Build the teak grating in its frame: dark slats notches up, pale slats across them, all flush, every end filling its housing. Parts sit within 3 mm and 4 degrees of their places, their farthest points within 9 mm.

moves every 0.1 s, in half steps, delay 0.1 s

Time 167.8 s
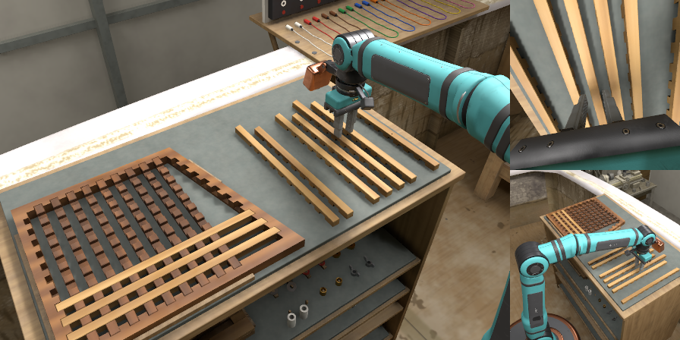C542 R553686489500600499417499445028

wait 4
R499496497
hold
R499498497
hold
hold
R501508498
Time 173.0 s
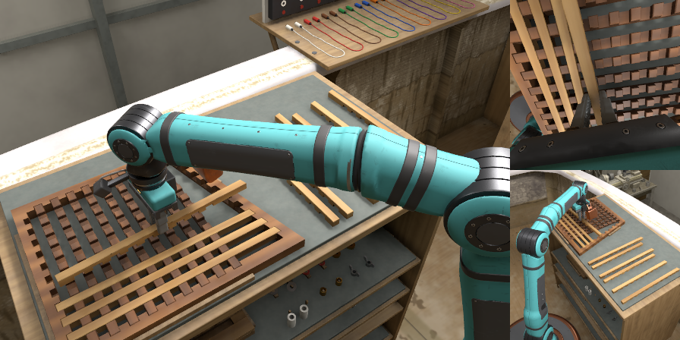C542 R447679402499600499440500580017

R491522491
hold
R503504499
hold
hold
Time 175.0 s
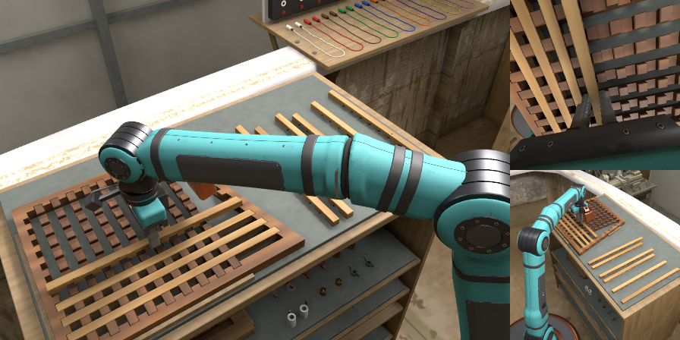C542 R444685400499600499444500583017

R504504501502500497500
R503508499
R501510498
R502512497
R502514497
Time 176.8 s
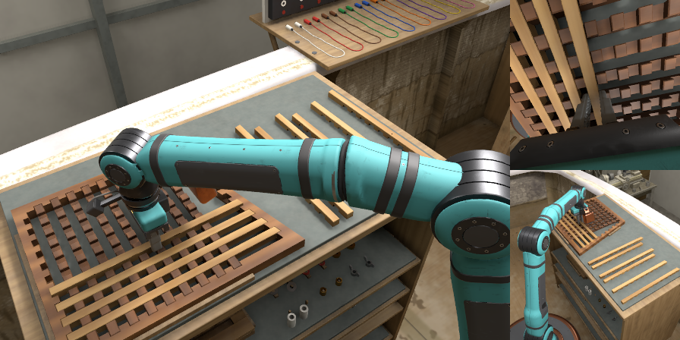C542 R444688400500600500444500583017

hold
hold
R501498498
hold
R502488497
R502478497
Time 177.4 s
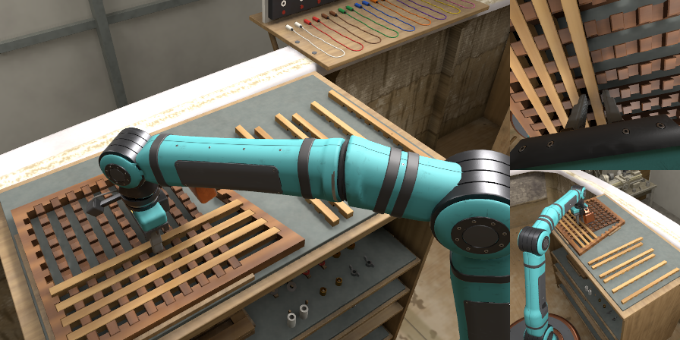C542 R444688400500600500444500583028

R506476492
R510482485
R514490478
R517496478
R514502483
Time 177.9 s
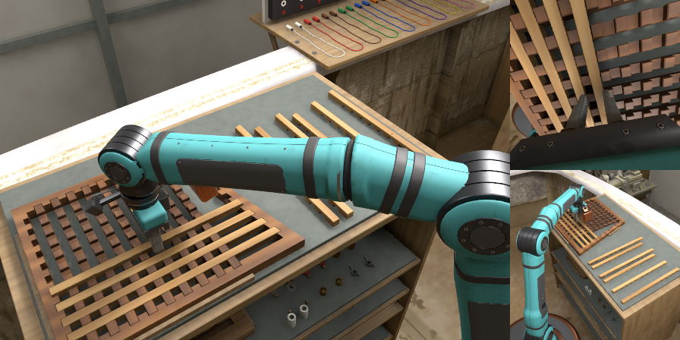C542 R446685398500600500444500583028

R508508491
R503512495
R501514498
R501514498
R501518498
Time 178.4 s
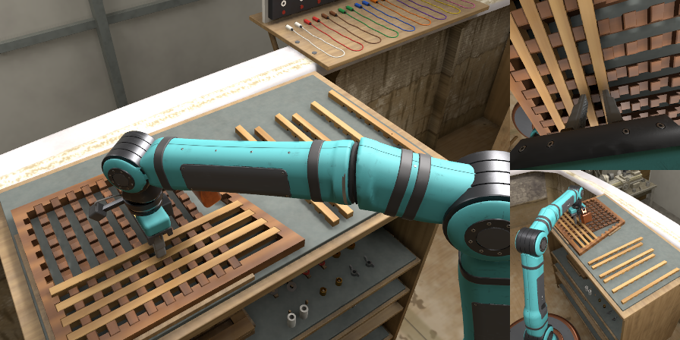C542 R447687396500600500444500583028

R501518498
R501520498500500500500
R501520498
hold
R501512498
R501504498
R501502498
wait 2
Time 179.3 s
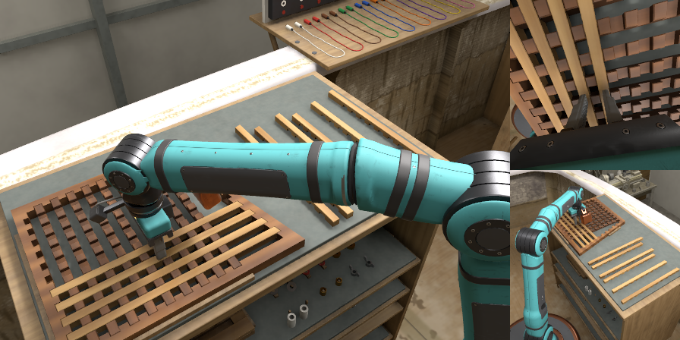C542 R447688396500600500444500583028

R504486501500498500500
R510472507500494500500
R528464523499484502500
R545466541499472502500
R562474554500462500500
R568482562500456500500
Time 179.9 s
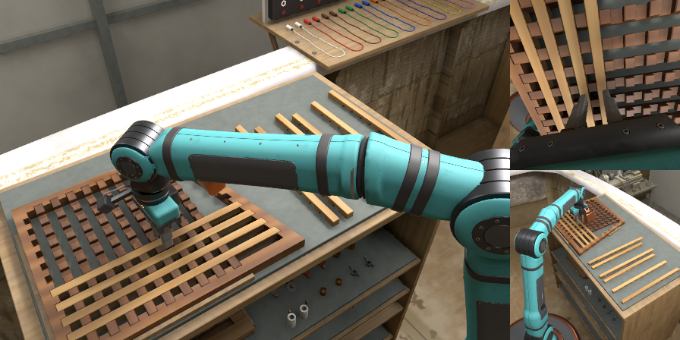C542 R451684401500600500436500577028

R570488566501452501500
R571492567501452501500
R571494566502452499500
R571496564502452499500
R572496566502452499500
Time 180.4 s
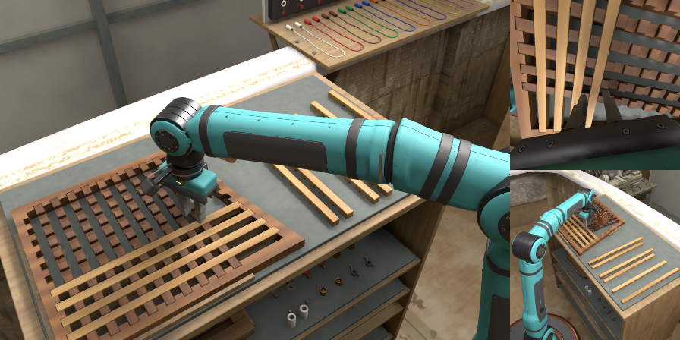C542 R466682415500600500413500550028

R571496567500454500500
R571496567500454500500
R570498566500454500500
R573498567502452499500
R573496567502452502500
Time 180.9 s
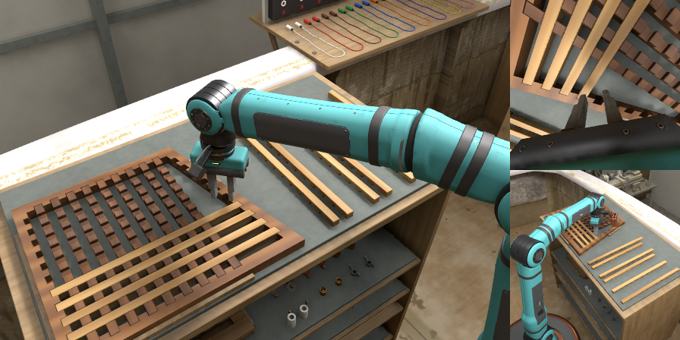C542 R480682430500600499401500517028

R571496567502452500500
R570498566500452500500
R571498567500452500500
R573498566502454500500
R572498566502454500500
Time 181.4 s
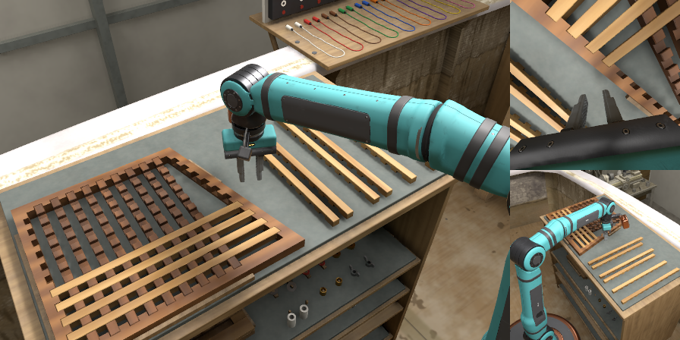C542 R495682444500600499402500481028

R571502566502454500500
R567508562500454500500
R561512558500458500500
R548518544500468500500
R534520530501480498500
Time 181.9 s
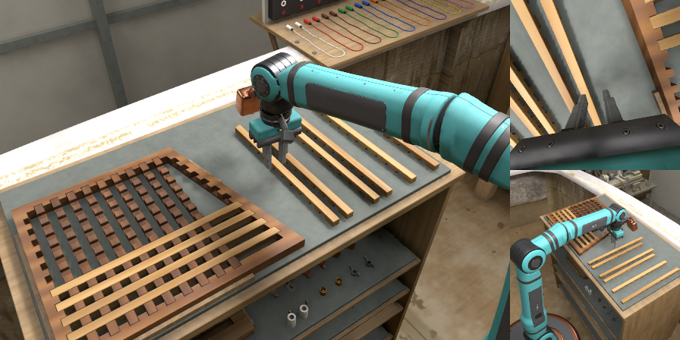C542 R509684458500600499413499450028

R519514514503490499500
hold
R504498501502498501500
hold
R501498498
hold
